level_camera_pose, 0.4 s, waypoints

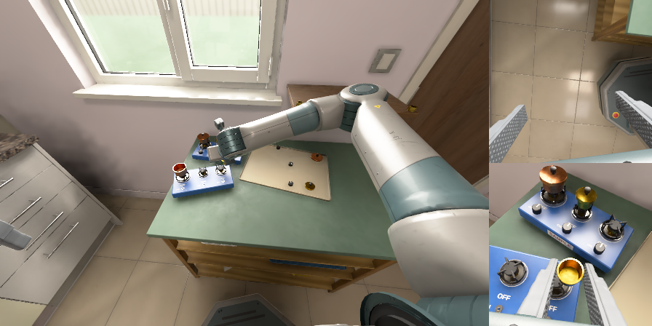R -87 460 515, -21 76 62, 95 0 31, 37. L -504 329 113, 0 100 0, 99 0 17, 128. Base. Head -10 43. Camera 1354, 0 69 73, 100 0 0
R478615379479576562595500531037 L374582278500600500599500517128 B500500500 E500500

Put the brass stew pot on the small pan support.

R456615373477576561594500535027
